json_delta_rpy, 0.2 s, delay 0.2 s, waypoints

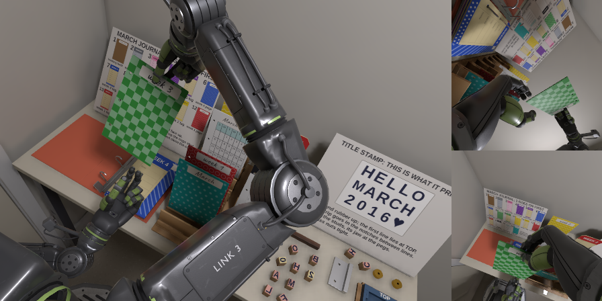R 486 -22 418, -29 41 -86, 94 -2 -33, 0, tips 15 41 123, 25 51 124, 6 52 125, -10 42 56, -22 42 51. L 359 -27 206, 50 -16 85, -86 -5 50, 32, tips 15 -23 124, 23 -70 125, 6 -70 125, -10 -40 66, -21 -39 60. Base. Camera 62 -296 824, 62 13 -77, 42 -89 19

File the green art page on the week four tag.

{"right": {"position": {"x": -4.5, "y": 6.3, "z": -8.3}, "rotation": {"roll": 0.5, "pitch": 1.4, "yaw": 0.2}, "thumb": {"thumb_x": 5.1, "thumb_y": 33.5, "thumb_z": -18.8}, "index": {"index_x": -5.5, "index_y": -14.2, "index_z": -7.1}, "middle": {"middle_x": -1.8, "middle_y": -17.7, "middle_z": -11.0}, "ring": {"ring_x": 0.4, "ring_y": -1.2, "ring_z": 1.0}, "little": {"little_x": 0.4, "little_y": 0.0, "little_z": -0.1}}, "left": {"position": {"x": -0.1, "y": 0.0, "z": 0.3}, "rotation": {"roll": 0.0, "pitch": 0.1, "yaw": 0.0}, "grip": 0.34, "thumb": {"thumb_x": 0.0, "thumb_y": -0.1, "thumb_z": 0.0}, "index": {"index_x": -0.4, "index_y": -0.2, "index_z": 0.2}, "ring": {"ring_x": -0.1, "ring_y": 0.3, "ring_z": -0.5}, "little": {"little_x": 0.2, "little_y": 0.1, "little_z": 0.0}}, "base": {"forward": 0.1, "left": 0.0, "turn_left": 0.0}}
